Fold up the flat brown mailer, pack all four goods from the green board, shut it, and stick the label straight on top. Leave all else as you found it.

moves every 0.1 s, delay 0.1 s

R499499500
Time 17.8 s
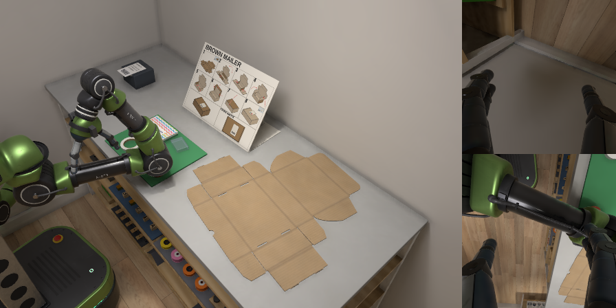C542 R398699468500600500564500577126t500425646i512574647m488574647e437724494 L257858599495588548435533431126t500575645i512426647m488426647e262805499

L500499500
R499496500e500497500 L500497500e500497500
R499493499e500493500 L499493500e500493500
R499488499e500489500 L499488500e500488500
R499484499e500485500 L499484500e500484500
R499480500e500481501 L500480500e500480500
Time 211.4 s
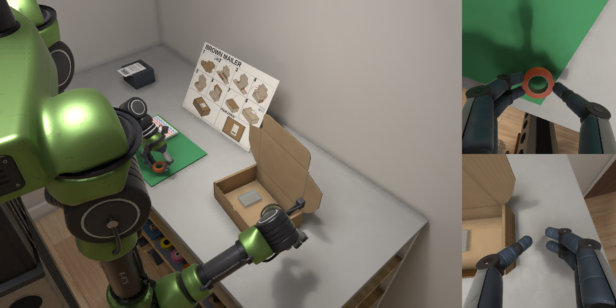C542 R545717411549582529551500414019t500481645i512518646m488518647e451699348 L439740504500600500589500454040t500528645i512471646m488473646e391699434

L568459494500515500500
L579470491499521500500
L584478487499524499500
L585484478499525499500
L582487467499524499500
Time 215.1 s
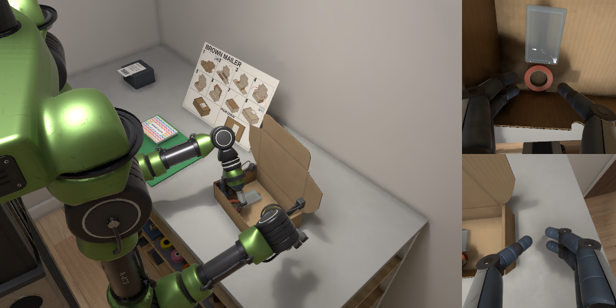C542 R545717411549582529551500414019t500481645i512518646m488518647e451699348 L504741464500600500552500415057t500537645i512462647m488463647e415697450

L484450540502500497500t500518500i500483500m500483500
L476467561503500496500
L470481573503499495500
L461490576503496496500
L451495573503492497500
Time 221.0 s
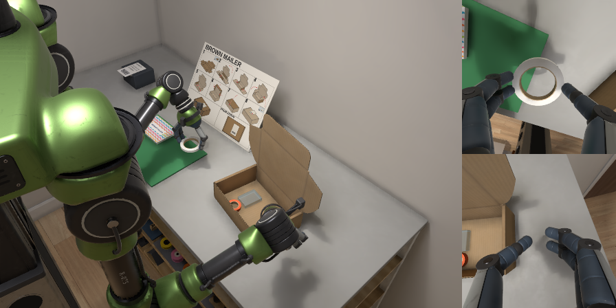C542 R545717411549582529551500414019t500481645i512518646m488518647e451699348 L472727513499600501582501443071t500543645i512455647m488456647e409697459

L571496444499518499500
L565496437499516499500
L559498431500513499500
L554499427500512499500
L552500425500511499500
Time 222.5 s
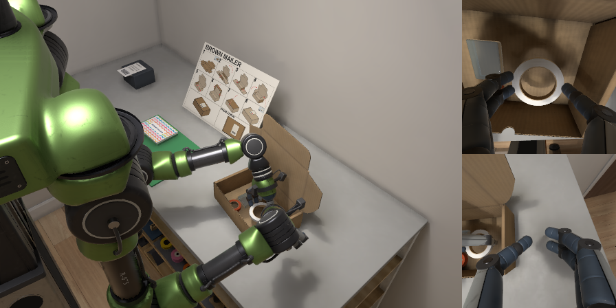C542 R545717411549582529551500414019t500481645i512518646m488518647e451699348 L527745450499600500552500414071t500543645i512455647m488456647e433691449

L499517501
hold
L499503500
hold
hold
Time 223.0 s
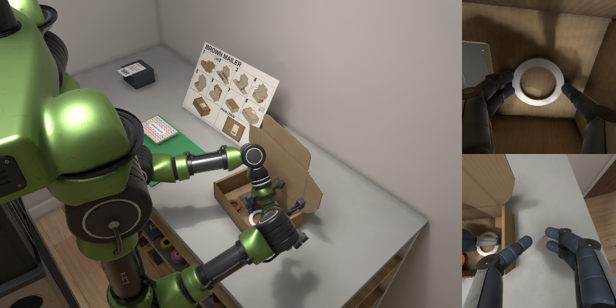C542 R545717410549582529551500414019t500481645i512518646m488518647e451699348 L527751450500600500552500415071t500543645i512455647m488456647e433691449

Lt500494500i500505500m500505500
Lt500498500i500502500m500502500
Lt500501500i500499500m500499500
Lt500502500i500498500m500498500
Lt500503500i500496500m500496500
Lt500504500i500495500m500495500
Lt500508500i500491500m500492500
Lt500506500i500491500m500492500
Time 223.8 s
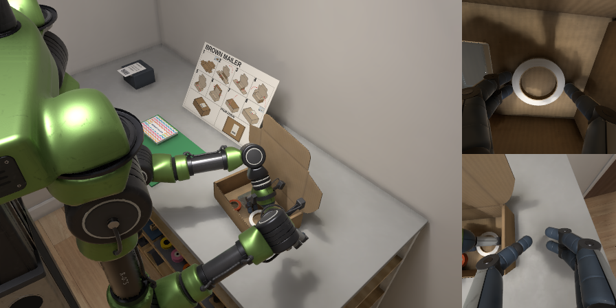C542 R545717410549582529551500414019t500481645i512518646m488518647e451699348 L527751450500600500552500415081t500549645i512450647m488451647e433691449

Li500492499m500493499
Lm500495499
L498498500
L499486500i500503500m500501500
L499470500i500505500m500504500
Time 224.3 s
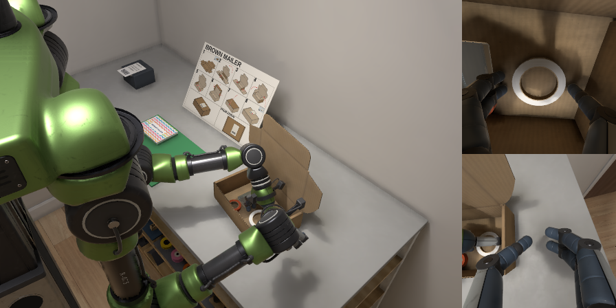C542 R545717411549582529551500414019t500481645i512518646m488518647e451699348 L526750450500600500552500415092t500553645i512443646m488444646e432691449

L499451500
L497439503t500505500i500498500m500498500
L486440517501500499500t500514500i500488500m500488500
L474450535502500498500t500516500i500486500m500485500
L461468552502500498500i500489500
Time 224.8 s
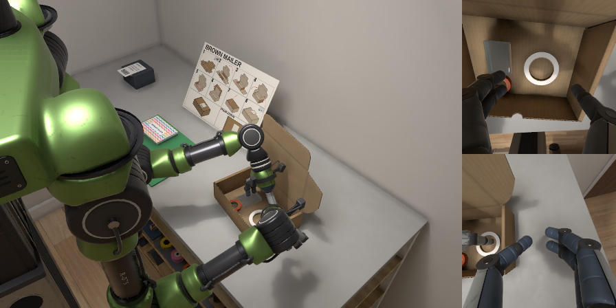C542 R545717410549582530551500414019t500481645i512518646m488518647e451699348 L524729454501600501552500415110t500564646i512437646m488438646e431692450

L453482563502500497500t500505500
L448492569502500497500m500498500
L447495572502500497500
L446497572502499497500
L446497571503496497500
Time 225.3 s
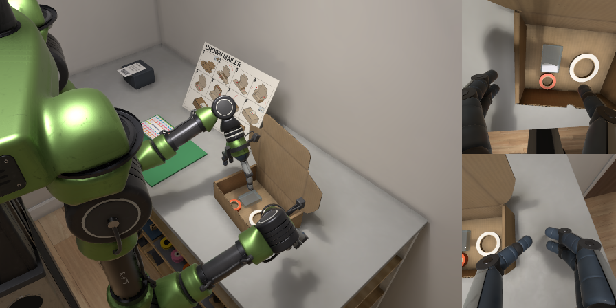C542 R545717411549582530551500414019t500481645i512518646m488518647e451699348 L504724482507600503552499415120t500569646i512432646m488432646e419695456

L444498568503489498500
L442499564503481499500
L444501556502474500500
L448502548502469500500
L453503541502467500500
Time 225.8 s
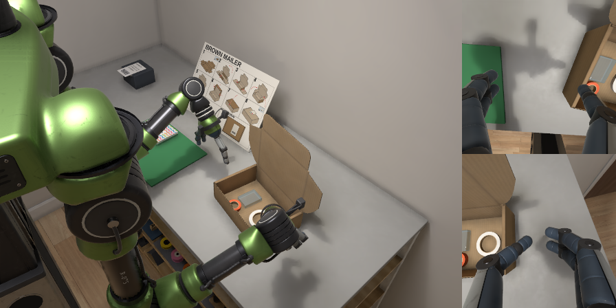C542 R545717411549582530551500414019t500481645i512518646m488518647e451699348 L482724507507599507572500431120t500569646i512432646m488432646e409697457

L456503537502466500500
L457503535502466500500
L457502535501465500500
L457502535501465501500
L458502535501466501500
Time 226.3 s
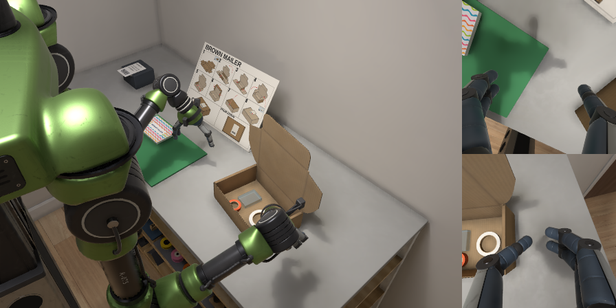C542 R545717411549582529551500414019t500481645i512518646m488518647e451699348 L465725522503599511596500472120t500569646i512432646m488432646e401699453

L458502534502466501500
L458502534502466500500
L458502534502466500500
L458502535502466500500
L458503535501466501500
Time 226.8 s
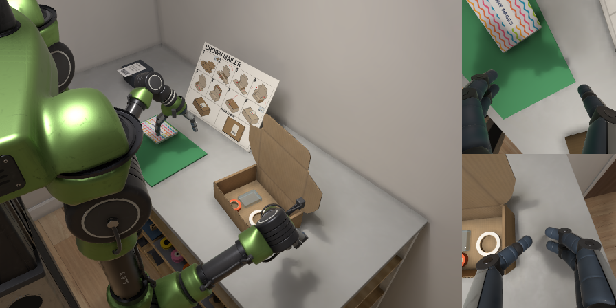C542 R545717411549582529551500414019t500481645i512518646m488518647e451699348 L448726537497599512598500520120t500569646i512432646m488432646e399699452

L457504536501466501500
L456506539501466501500
L456510544502468500500
L461520549502475500500
L468528550501484500500
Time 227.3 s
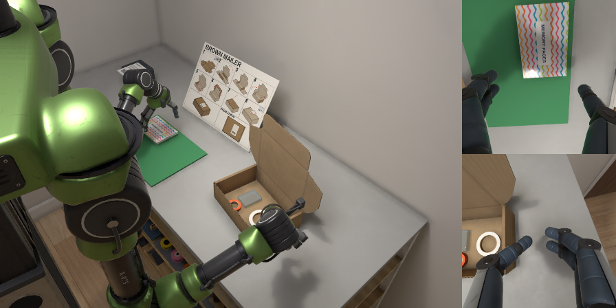C542 R545717411549582529551500414019t500481645i512518646m488518647e451699348 L431730554492599510579500561120t500569646i512432646m488432646e399698457

L479524538501492501500
hold
L496505507
hold
hold
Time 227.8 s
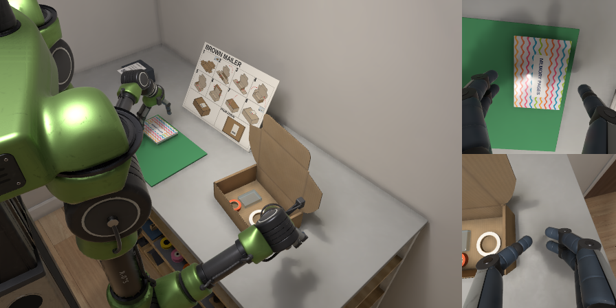C542 R545717411549582529551500414019t500481645i512518646m488518647e451699348 L426736564490599510575500567120t500569646i512432646m488432646e399697463

hold
hold
hold
L501499500
hold
hold
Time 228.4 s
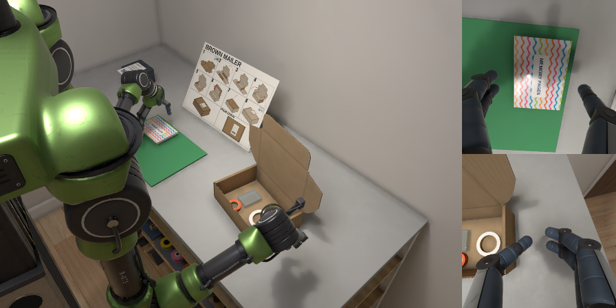C542 R545717411549582529551500414019t500481645i512518646m488518647e451699348 L426736564490599510575500567120t500569646i512432646m488432646e399697463

hold
L500508500
L500517500
L501524500
L501526499
L501523499
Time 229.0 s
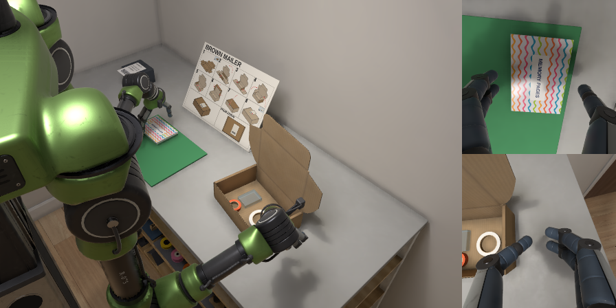C542 R545717411549582529551500414019t500481645i512518646m488518647e451699348 L426742564490599510575500566120t500569646i512432646m488432646e399697463

L500519499t500496500i500505500m500505500
L500513499t500488500i500513500m500513500
L499508499t500488500i500513500m500513500
L499504499t500497500i500501500m500501500
Lt500498501i500502501m500501501
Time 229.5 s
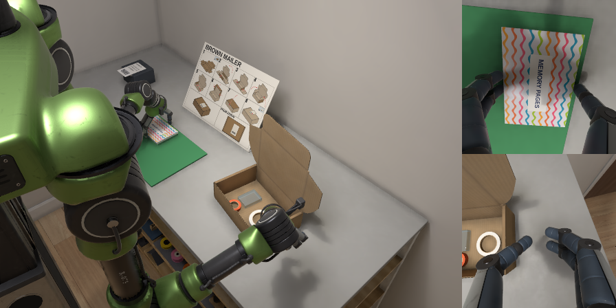C542 R545717411549582529551500414019t500481645i512518646m488518647e451699348 L426748564490599510575500566102t500560645i512441646m488442646e399697462

Lt500492502i500506502m500506502
L500500500t500487502i500511502m500511502
hold
Lt500487501i500512501m500511501
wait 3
L501488498
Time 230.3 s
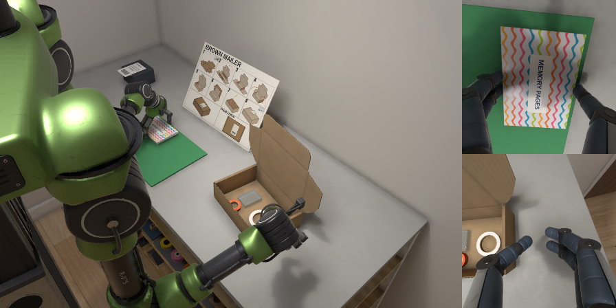C542 R545717411549582529551500414019t500481645i512518646m488518647e451699348 L426749564490599510575500567100t500559646i512442647m488442647e399697462

L505475497
L517459491500504499500
L529451483500509500500
L540456473500518500500
L544468465500526500500
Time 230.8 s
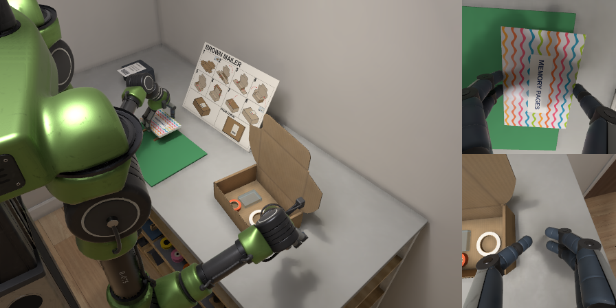C542 R545717411549582529551500414019t500481645i512518646m488518647e451699348 L434735560491599512580500560100t500559646i512442647m488442647e400697462

L546481461500532500500
L545488460500534500500
L545492460499535499500
L544493460499535499500
L544494460499536499500
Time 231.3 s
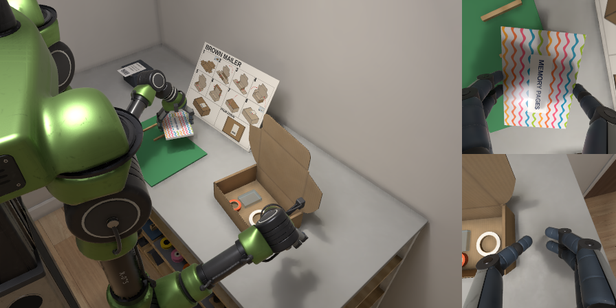C542 R545717411549582529551500414019t500481645i512518646m488518647e451699348 L453729544497599514598500518100t500559646i512442647m488442647e402698458

L544494460499536500500
L544494460499536500500
L545493459500535499500
L547493455500535499500
L550494450499534499500
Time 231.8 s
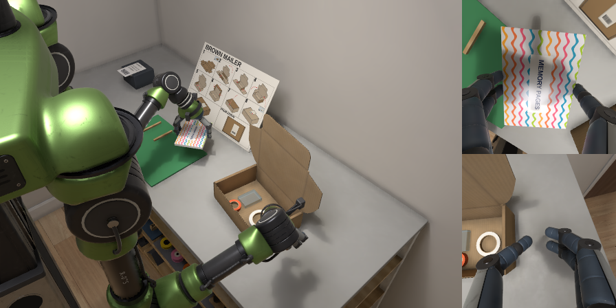C542 R545717411549582529551500414019t500481645i512518646m488518647e451699348 L471727528504599514595501469100t500559646i512442647m488442647e405698458

L553495443499532500500
L554496436499528500500
L554497430499523499500
L553498426499518499500
L553499425499515499500
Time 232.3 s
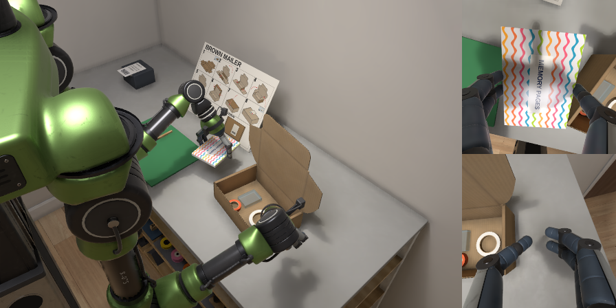C542 R545717411549582529551500414019t500481645i512518646m488518647e451699348 L493726502509599511577501436100t500559646i512442647m488442647e411697456

L552499425500514499500
L552499425500514499500
L552499425499514499500
L552499425499514500500
L551502427499513500500
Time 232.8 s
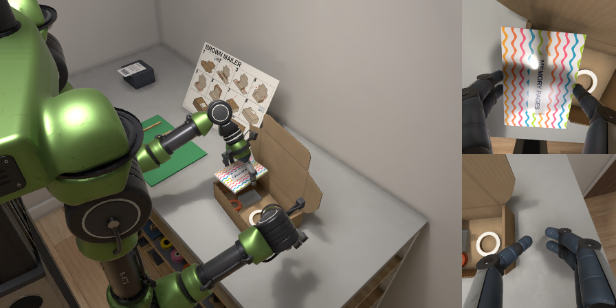C542 R545717411549582529551500414019t500481645i512518646m488518647e451699348 L515726472510599509562501422100t500559646i512442647m488442647e420695452

L545512435499512499500
L537527446499510499500
L523543465
L511553482
L503551495
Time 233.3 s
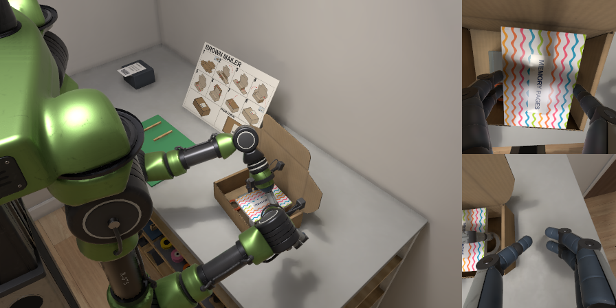C542 R545717410549582529551500414019t500481645i512518646m488518647e451699348 L529737452511599507552501414100t500559646i512442647m488442647e428693448

L500541500
L499528501
L499516500
L499508500
hold
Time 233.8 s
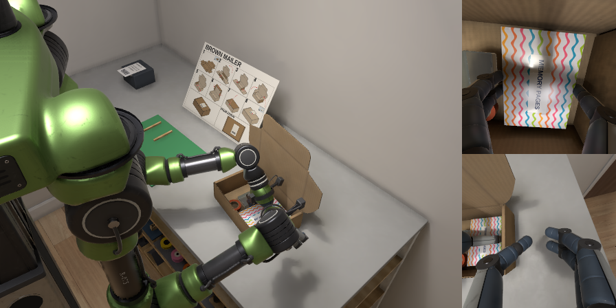C542 R545717410549582529551500414019t500481645i512518646m488518647e451699348 L529749452512599507552500415100t500559646i512442647m488442647e428693448

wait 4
L498499500
hold
hold
L498499500
hold
hold
Lt500494501i500506501m500505501
Lt500499500i500500501m500500501
Lt500501500i500498500m500498500
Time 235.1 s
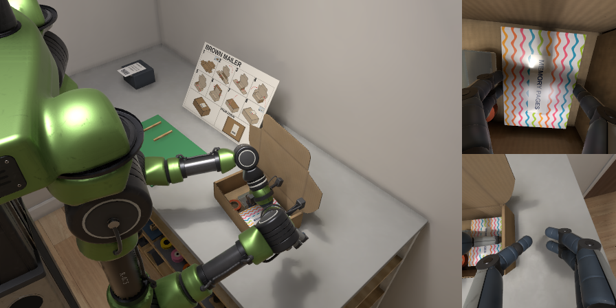C542 R545717411549582529551500414019t500481645i512518646m488518647e451699348 L528750452512599507552500415101t500559646i512441647m488441647e427693448

Lt500503500i500497500m500497500
Lt500504500i500497500m500497500
Lt500504500i500497500m500497500
hold
hold
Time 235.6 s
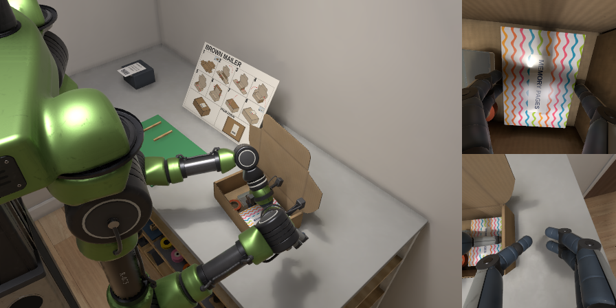C542 R545717410549582529551500414019t500481645i512518646m488518647e451699348 L528750452512599507552500415110t500565646i512437647m488437647e427693448

R500495502502496498500 L499492500i500499500m500499500
R503487504505490494500 L498478500
R505480507508485491500 L497459500
R506476508509482489500 L496441501500501499500i500499500
R507475509510481489500 L493436509501504494500t500492500i500507500m500507500
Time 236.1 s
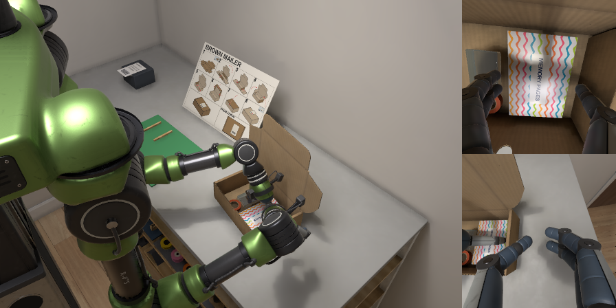C542 R547712413551576542563501422019t500481645i512518646m488518647e453699349 L528739452512599507552500414112t500565646i512436647m488436647e427693448

R507475509510481489500 L489443524503508486500t500489500i500511500m500510500
R508475510510481489500 L485457539504513478500t500489499m500510499
R507474510510481488500 L483471548505516473500t500489499i500510499m500510499
R508474510510481488500 L482479553506517471500t500489500i500510500m500510500
R508474510510481488500 L482483554506517470500t500487500i500511500m500512500
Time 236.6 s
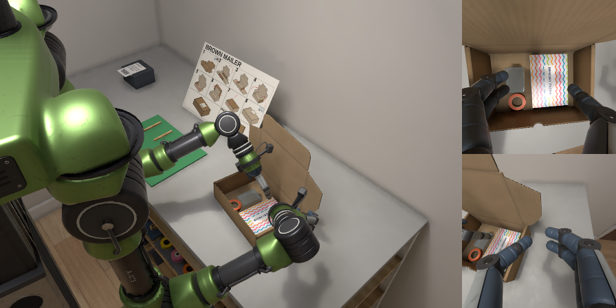C542 R550702417547560564581499442019t500481645i512518646m488518647e460699351 L524722466541591507535492407082t500549645i512450647m488450647e417696450

R508475511510481488500 L483484554506517470500t500487500i500512500m500512500
R509475512510481488500 L484484554506517469500t500488500i500512500m500512500
R509477514510481488500 L484484555506517469500t500488500i500512500m500512500
R509477516510481488500 L484485555506517469500t500488500i500512500m500512500
R509479521510482487500 L484485555506517469500t500488500i500512500m500512500
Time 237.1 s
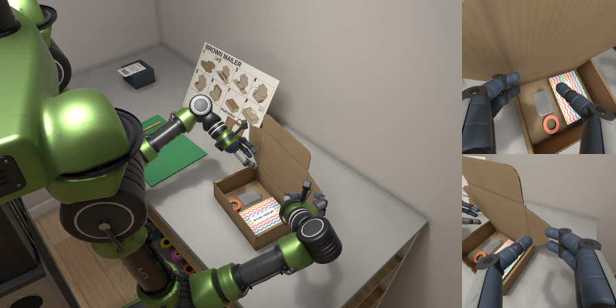C542 R554692423536542583593491465019t500481645i512518646m488518647e472698353 L518715488576565499507490401046t500531645i512467647m488468647e409698454

R510480526510483487500 L485485555506517470500t500495500i500512500m500511500
R511483533511484486500 L485485555506517470500t500495500i500506500m500505500
R512485540511484485500 L485484555506517470500t500499500i500501500m500501500
R510489536510487487500 L488486546505514474500t500492498i500503499m500504499
R506493524 L492490530503509483500t500487496i500509497m500510497
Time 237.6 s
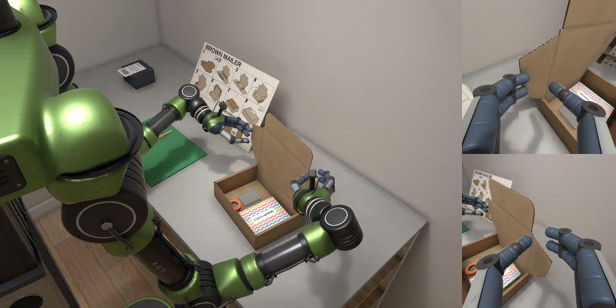C542 R559685436522524595596476484019t500481645i512518646m488518647e484694358 L513709510594530482481500402028t500522645i512477647m488477647e413694468

R502496511 Lt500484494i500512496m500512496
Lt500505502i500499501m500499501
hold
Lt500511504
hold
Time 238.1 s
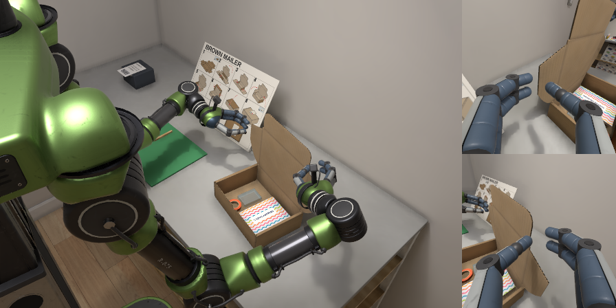C542 R559684439520520596595473486019t500481645i512518646m488518647e486693359 L512707513595524478477503403024t500521645i512480646m488480647e414693471

hold
hold
R500499499 L500500499
R500499499
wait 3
R493500513499496496500
